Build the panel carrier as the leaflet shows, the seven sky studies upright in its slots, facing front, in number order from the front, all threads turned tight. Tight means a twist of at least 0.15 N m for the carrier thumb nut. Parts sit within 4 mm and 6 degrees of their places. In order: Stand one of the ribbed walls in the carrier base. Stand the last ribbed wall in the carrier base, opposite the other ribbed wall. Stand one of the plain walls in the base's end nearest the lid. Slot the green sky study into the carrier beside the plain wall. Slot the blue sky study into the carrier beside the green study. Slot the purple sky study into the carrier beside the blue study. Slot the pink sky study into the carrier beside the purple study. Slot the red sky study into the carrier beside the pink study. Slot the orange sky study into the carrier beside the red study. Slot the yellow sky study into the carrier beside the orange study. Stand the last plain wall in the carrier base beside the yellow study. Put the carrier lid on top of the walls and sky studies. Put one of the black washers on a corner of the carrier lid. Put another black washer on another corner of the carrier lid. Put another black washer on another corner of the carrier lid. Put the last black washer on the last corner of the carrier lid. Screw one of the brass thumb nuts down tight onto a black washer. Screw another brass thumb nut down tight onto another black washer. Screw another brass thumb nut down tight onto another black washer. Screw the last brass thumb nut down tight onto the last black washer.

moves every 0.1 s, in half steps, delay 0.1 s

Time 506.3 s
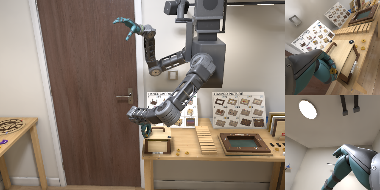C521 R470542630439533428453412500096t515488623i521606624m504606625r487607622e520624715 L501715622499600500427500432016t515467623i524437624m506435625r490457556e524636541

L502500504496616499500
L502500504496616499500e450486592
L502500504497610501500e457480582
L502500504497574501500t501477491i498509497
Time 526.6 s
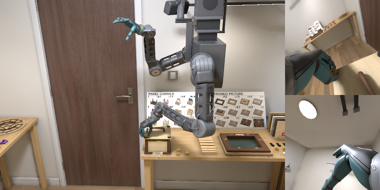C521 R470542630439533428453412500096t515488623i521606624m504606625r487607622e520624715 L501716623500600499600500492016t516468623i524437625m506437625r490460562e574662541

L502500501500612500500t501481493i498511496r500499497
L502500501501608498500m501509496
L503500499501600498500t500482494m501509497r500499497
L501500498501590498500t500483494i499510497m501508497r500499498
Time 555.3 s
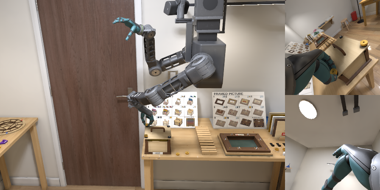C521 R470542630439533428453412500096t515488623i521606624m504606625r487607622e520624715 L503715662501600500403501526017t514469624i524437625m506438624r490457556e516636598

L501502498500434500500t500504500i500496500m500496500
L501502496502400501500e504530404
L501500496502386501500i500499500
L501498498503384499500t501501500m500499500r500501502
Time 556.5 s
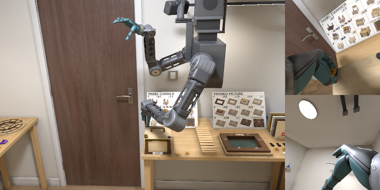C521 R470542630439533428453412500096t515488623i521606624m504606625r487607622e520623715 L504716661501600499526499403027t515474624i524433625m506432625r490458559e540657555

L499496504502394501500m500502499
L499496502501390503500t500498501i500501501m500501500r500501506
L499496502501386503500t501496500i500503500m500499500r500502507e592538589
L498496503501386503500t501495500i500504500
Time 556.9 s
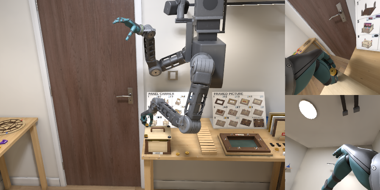C521 R470542630439533428453412499096t515488623i521606624m504606625r487607622e520623715 L505715662502600500586499448026t515473625i524433625m506432625r490459562e562668565

L496496499501418503500t501494498m500504499r500500502
Lt502481493i498509497m500511496r500499498
L498498496499522502500t504468485i497516494m499518493r500500497
L498500496499574502500t504464482i497519492m499519491r500500497e449488422
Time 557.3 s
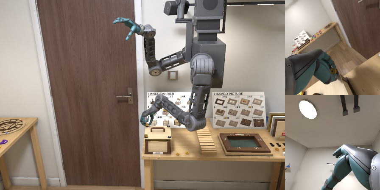C521 R470542630439533428453412499096t515488623i521606624m504606625r487607622e520623715 L504715662501600500599499490017t516466623i524436625m506433625r490459565e573671579

L498500496499604502500t503468484i497518493m499518492r500500497
L499500497500614500500t503466483i497519493m500519492r500500497
L498500499502612501500t502468484i497518493m500517493r500500497
L498500499503608499500t501470486i498517494m501516494r500500497
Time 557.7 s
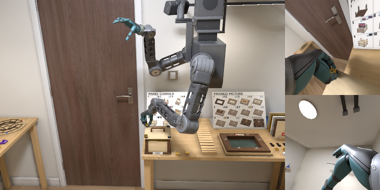C521 R470542630439533428453412500096t515488623i521606624m504606625r487607622e520624715 L504716661500600499559499419014t517465623i523437625m505435624r490460560e553664558

L500500500501604498500t500474488i498514495m501513495r500499497
L499500502501602498500t500477490i498512496m500512495
L499500502501600498500t499480492i498510497m500510496r500499498
L499502502500602500500t499482493i498509497m500509496r500499498
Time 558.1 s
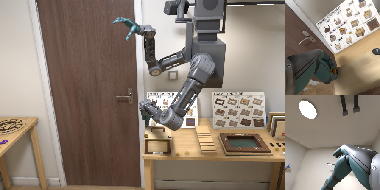C521 R470542630439533428453412500096t515488623i521606624m504606625r487607622e520624715 L504715660500600500488500401015t516466623i524437625m505435625r490459557e531651556

L499502502500604500500t499483494m501509497
L501502503498608499500i498509497r500499499
L501502503498612499500t499482493
L499502504498616499500t500480492i499510497m500510496
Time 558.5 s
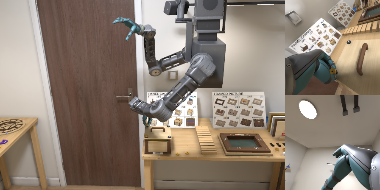C521 R469542630439533428453412500096t515488623i521606624m504606625r487607622e520624715 L503715661499600500422500437016t515467623i523437625m506435625r490457556e520645572

L502502504498616499500t500478492m500511496
L504502505498616499500t501476490i498511496m500512495
L504500505497608501500
L504500505497568501500
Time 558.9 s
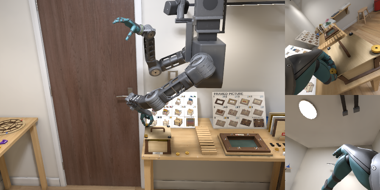C521 R469542630439533428453412500096t515488623i521606624m504606625r487607622e520624715 L502715661500600501401500514016t515467623i524438624m506435624r490457556e516638595

L505500503498526499500t501477491i498510497
hold
Lm500510496
Lt500483494i499507498m500508497
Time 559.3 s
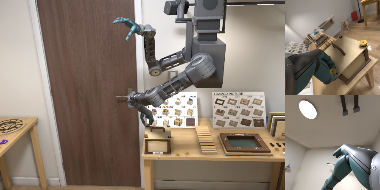C521 R469542630439533428453412500096t515488623i521606624m504606625r487607622e520624715 L502715661501600500403500525016t515467623i524438625m506435624r490457556e516637598

Lt500494498i500502499m500503499
L505498503500492500500t500501500i500499500m500499500
L506498502500454500500t500503500i500497500m500497500
L504500501500412500500t500502500i500496500m500496500e503528417
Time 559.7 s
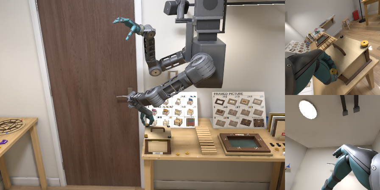C521 R470542630439533428453412500096t515488623i521606624m504606625r487607622e520623715 L503715661500600500402500520019t516470624i524437625m506434625r490457556e516637598

L504502498500390500500m500499500
L501500498503386499500i500499500m500501500
L503500499503384499500
L503500499503384499500e540528394
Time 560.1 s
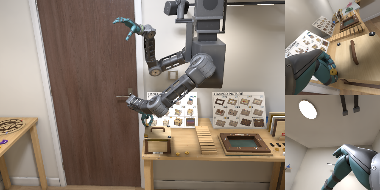C521 R470542630439533428453412500096t515488623i521606624m504606625r487607622e520624715 L503715661500600500417500445023t515471624i524434625m506433624r490457556e519644578

L503500499503388499500
L502498501503390499500t500502500r500501502e566538427
L503498502503394499500i500499500m500499500r500502504e581548448
L503500502502398501500r500501504
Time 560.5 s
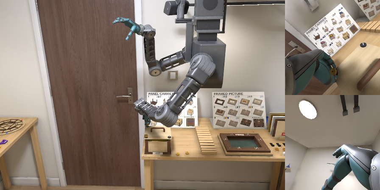C521 R470542630439533428453412500096t515488623i521606624m504606625r487607622e520624715 L504715661501600499492499400025t515473624i524434625m506433625r490458557e533653557

L501498503502398501500
L501498503502398501500e604560514
L502500504502394501500r500500501
L501500503501388503500
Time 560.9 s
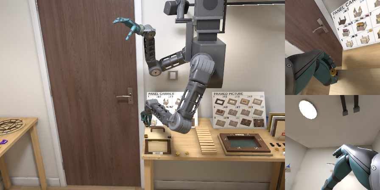C521 R470542630439533428453412500096t515488623i521606624m504606625r487607622e520624715 L504715661502600500561499421026t515473624i524433625m506432625r490459560e554665559

L498498503501386503500t500497501i499503501m500499501r500501506
L498498503499384502500e590528606
L499498502499406502500i500504500
L500498500498450503500t500498499i500502499m500502499
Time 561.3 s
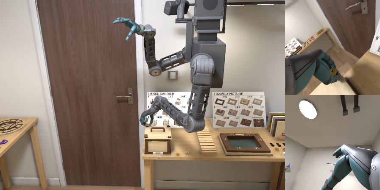C521 R470542630439533428453412499096t515488623i521606624m504606625r487607622e520623715 L504715662501600501598499480024t515471625i524435626m506431626r490460565e570671574

L499500497497506501500t501486495i499507497m500508497r500500498
L501502498497562501500t502474490i498513496m499514495r500500497
L499502497499598502500t504464482i497520492m499518492e432482404
L499500497499612502500t504463480i497520492m499518492r500500497
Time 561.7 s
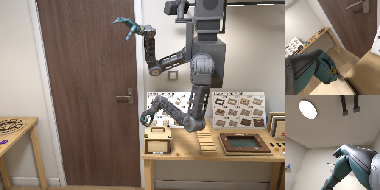C521 R470542630439533428453412500096t515488623i521606624m504606625r487607622e520624715 L504715662500600500593499464016t516466623i524437625m506434624r490459564e570671575

L498500499500614500500t504464481i496520492m500519492r500500497
L498500499501610498500t503466483i496519493m500517493
L497500501501606498500t502470486i497517494m501515494r500500497
L499500502500604500500t501473488i498515495m501513495
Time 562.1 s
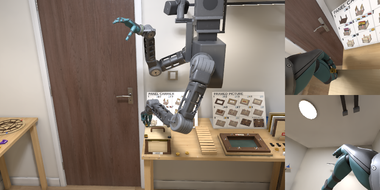C521 R470542630439533428453412500096t515488623i521606624m504606625r487607622e520624715 L504715661500600499539499408014t517465623i523438625m504436624r490459560e549662557

L499502502500602500500t500479491i498511496m502509496r500499497
L499502502501602498500t499483493i498509497m501508497
L499502502501604498500t498487496i498507498m501506498r500499498
L501502503501608498500m501506498r500499499
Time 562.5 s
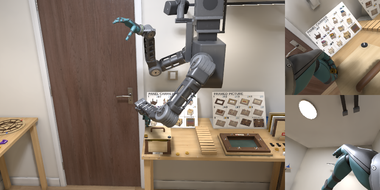C521 R470542630439533428453412500096t515488623i521606624m504606625r487607622e520624715 L503715661500600500459500409015t516467623i524438625m505435624r490458557e527649561

L501502503498614499500t499484495r500499499
L499502504498616499500r500499499
L501502506498616499500t500482494i499508498m500507498
L501502506500616500500t500480493i498509497m500508497
